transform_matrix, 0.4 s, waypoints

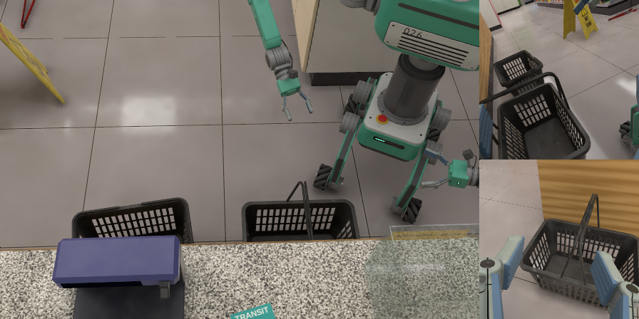R 338 -325 560, 66 67 -34, 64 -74 -22, 64. L 386 106 572, 11 -98 -15, -99 -11 -5, 116. Base. Camera 1394 -113 1888, -51 -20 -84, -41 91 2
right matrix: 0.393 0.641 0.659 0.338 0.073 -0.736 0.673 -0.325 0.917 -0.216 -0.336 0.560; gripper: 0.064
left matrix: -0.033 -0.993 0.114 0.386 -0.155 -0.107 -0.982 0.106 0.987 -0.050 -0.150 0.572; gripper: 0.116
base: 0.000 0.000 0.000

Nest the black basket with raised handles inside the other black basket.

right matrix: 0.530 0.638 0.559 0.466 0.432 -0.770 0.470 -0.250 0.730 -0.008 -0.683 0.508
left matrix: -0.035 -0.993 0.114 0.386 -0.154 -0.107 -0.982 0.107 0.988 -0.051 -0.149 0.572
